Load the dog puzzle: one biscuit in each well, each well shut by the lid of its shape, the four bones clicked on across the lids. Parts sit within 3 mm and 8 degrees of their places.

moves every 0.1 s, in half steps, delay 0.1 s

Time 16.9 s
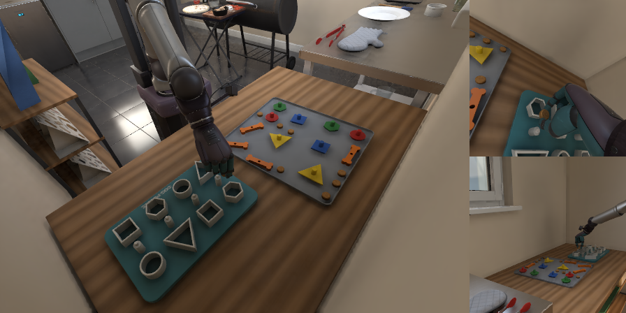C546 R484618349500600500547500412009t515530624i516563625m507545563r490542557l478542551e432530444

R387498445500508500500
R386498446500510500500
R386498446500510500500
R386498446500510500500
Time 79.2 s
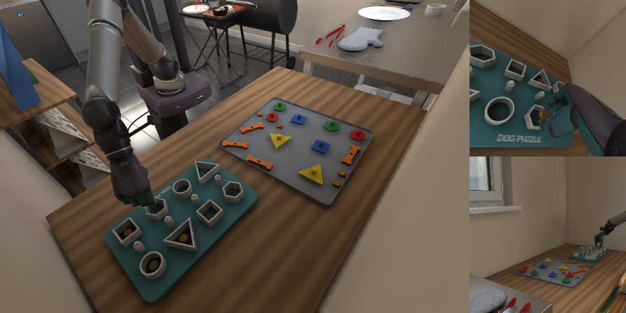C546 R438624333500600499546499411009t516530624i515563625m507545563r489543556l478542551e412535436

R500516500
hold
hold
hold
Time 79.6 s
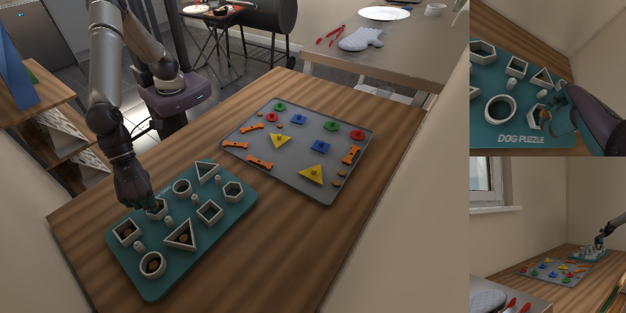C546 R438627333500600499546499411009t516530624i515563625m507545563r489543556l478542551e411536435

hold
Rt501505499i501495499
Rt500501500i500499500
Rt500498500i500502500
Rt500496500i500504500
Rt500494500i500506500m500500502r500499502l500499501
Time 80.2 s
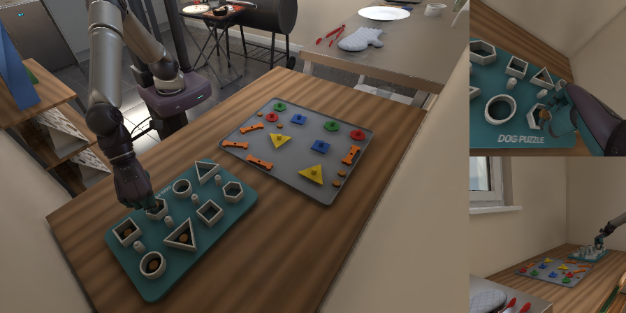C546 R438627333500600499546499411011t516529624i515564626m507545563r489543556l478542551e411536435

Rm500497504r501496504l501498505
Rt499498500m500498508r500499505l500499503
Rm499499507r500499503l501498505
R500496503m499501506r500501504l500500503
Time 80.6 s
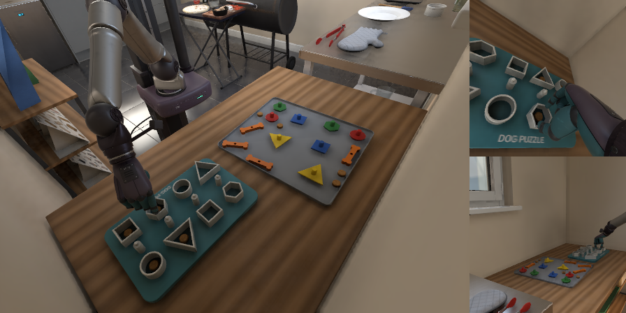C546 R438627333500600499546499411018t516524624i515570626m507542567r490540560l478540554e411536435

Rm500500502
Rm500500502r500501503l500500502
Rm500501502r500500502
R499498502m500501502
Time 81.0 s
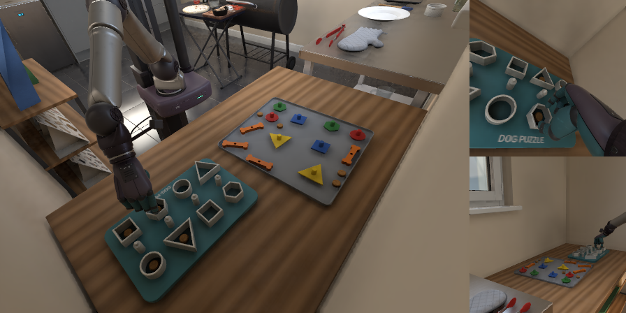C546 R438626333500600499546499411018t515524624i515570626m506543573r490542564l478540558e411536435

Rr500499501l501500501
Rr500499501
Rl501499501
R502486504
R507466505r500500501
R527450507
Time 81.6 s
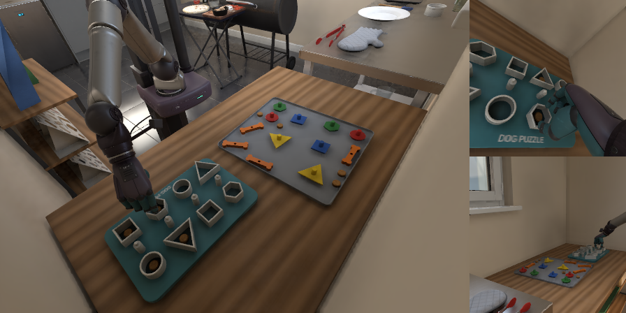C546 R438626333500600499546499411018t515524624i515570626m507543574r490540566l479539560e411536435

R560446513
R594456523502498501500
R615472528502496501500
R626486530
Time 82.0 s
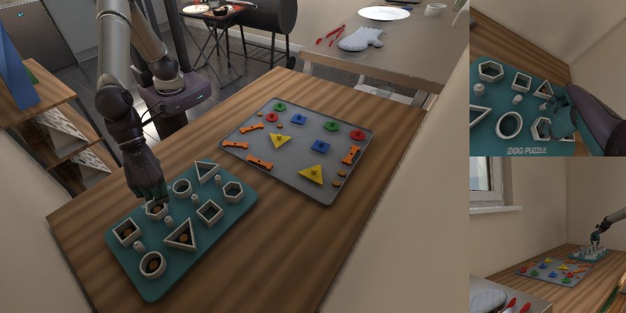C546 R447618335500600500546499411018t515524624i515570626m507543574r490540566l479539560e417533439

R628494530500496500500
R631496529500496500500
R631498529500494500500
R630500531
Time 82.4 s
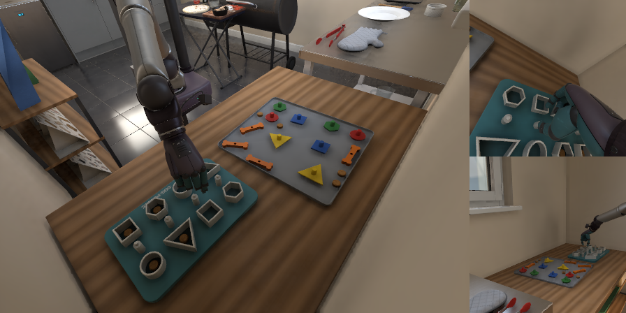C546 R473616341500600500549500413018t515524624i515570626m507543574r490540566l479539560e428532441

R630498531498496499500
R630498531498496499500
R628498530500494500500
R630498528500494500500
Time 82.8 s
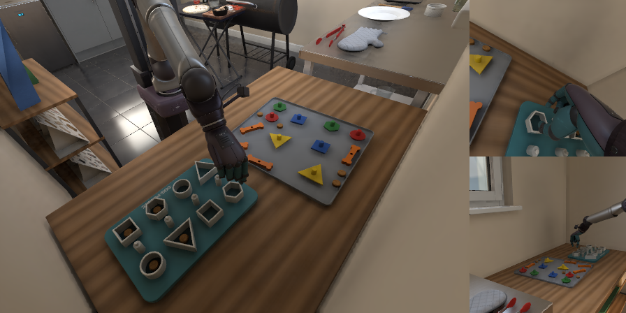C546 R497616346500600500551500414018t515524624i515570626m507543574r490540566l479539560e440534442

R630498528
R630500531500496500500
R628500530500496500500
R628498530500494500500
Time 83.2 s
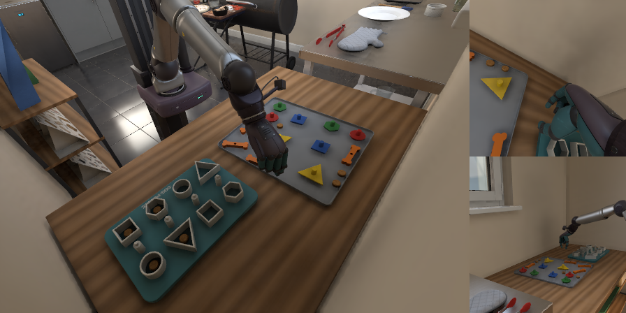C546 R521616351500600500554501416018t515524624i515570626m507543574r490540566l479539560e452538442

R628498530
R628498530498496499500
R628500530498496499500
R627504529500494497500
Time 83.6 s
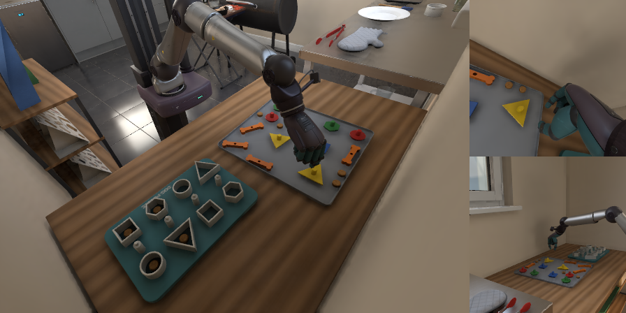C546 R541616356499600501556501417018t515524624i515570626m507543574r490540566l479539560e465547442

R627514529
R610530524500496500500
R585548521500496500500
R552552513500496500500
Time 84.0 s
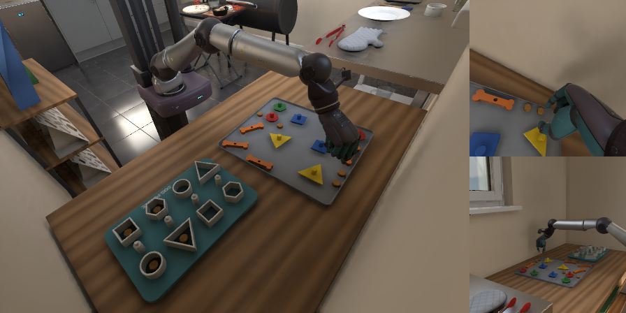C546 R566620362499600501558501419018t515524624i515570626m507543574r490540566l479539560e479562440

R523546506500496497500
R506532502
R499518502
hold
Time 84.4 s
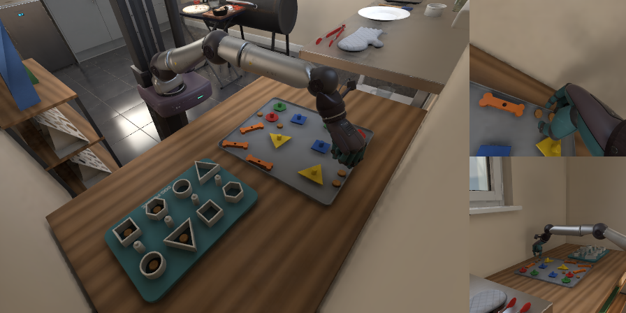C546 R571627363500600500560500420018t515524624i515570626m507543574r490540566l479539560e484571439

R497502500
hold
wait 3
R494498498
hold
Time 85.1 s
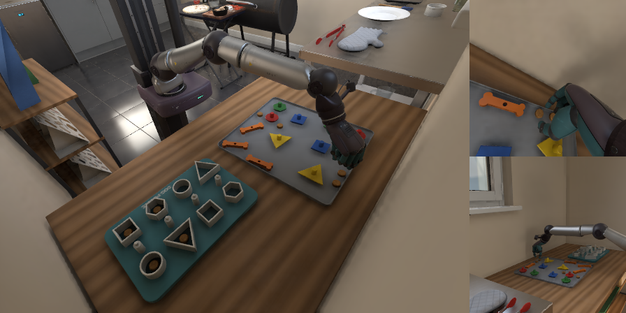C546 R571628363500600500560500420018t515524624i515570626m507543574r490540566l479539560e484571439

hold
hold
R496498502
R496502502
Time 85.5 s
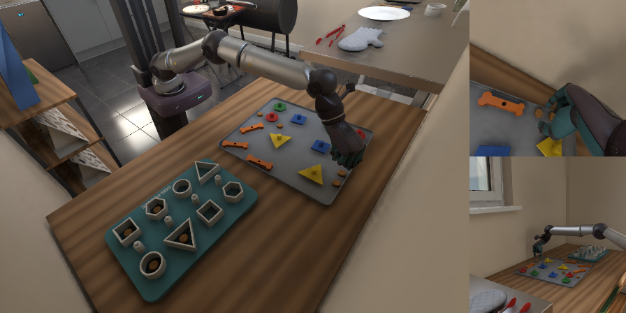C546 R571628362500600500560500420018t515524624i515570626m507543574r490540566l479539560e483571439

R496508502
R496512502
R496512502
R497512500
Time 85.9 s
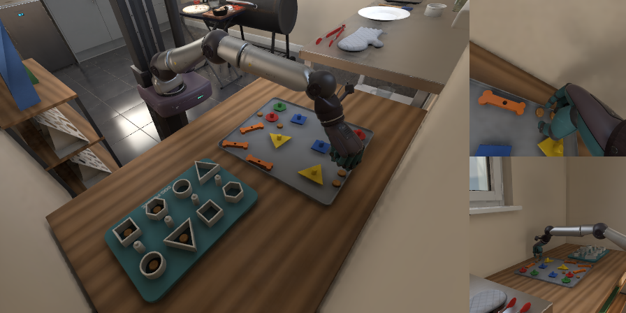C546 R571630363500600500560500420018t515524624i515570626m507543574r490540566l479539560e483571439

R497510500
R497512500
R496512502
R496512502
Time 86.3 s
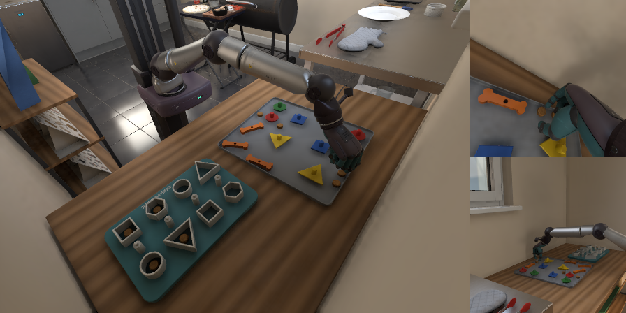C546 R571632363500600500560500420018t515524624i515570626m507543574r490540566l479539560e484571439

R497510500
R497508500
R497508500
R497508500
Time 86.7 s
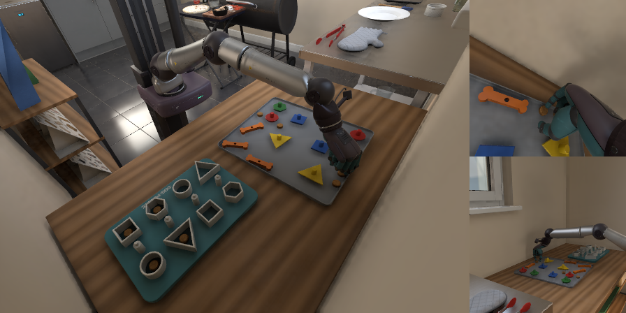C546 R571634363500600500560500420018t515524624i515570626m507543574r490540566l479539560e484571439

R497510500
R497512500
R496498502i500500499
R496496502
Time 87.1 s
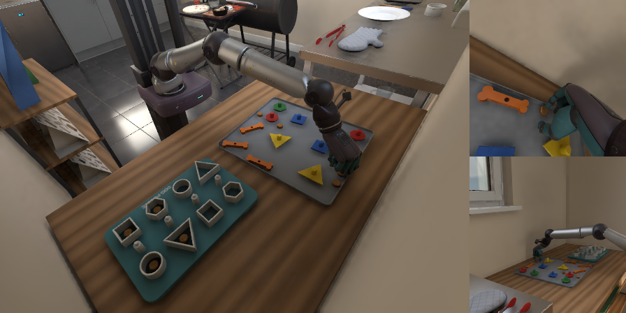C546 R571635362501600500560499420018t515524624i515570626m507543574r490540566l479539560e484572439

hold
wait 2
Ri499500501
hold
hold
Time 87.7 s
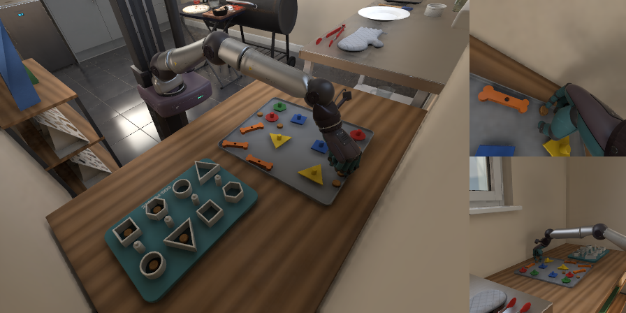C546 R571635363500600500560500420018t515524624i515570625m507543574r490540566l479539560e484571439

R495500504i500499500
R490500510
R484500518
R481500523
